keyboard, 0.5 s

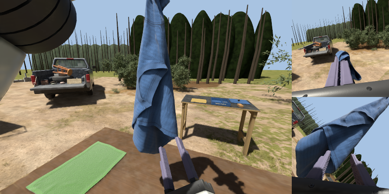R 80 253 344, -9 -36 93, 72 -67 -19, 56. L 28 -248 477, -29 -3 96, 96 0 29, 3. Base. Head 26 14. Camera 1419, 0 25 97, 100 0 0

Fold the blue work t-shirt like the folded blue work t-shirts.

R> a12 f11 w9 i13 e7 l11 L> d11 f1 s12 x3
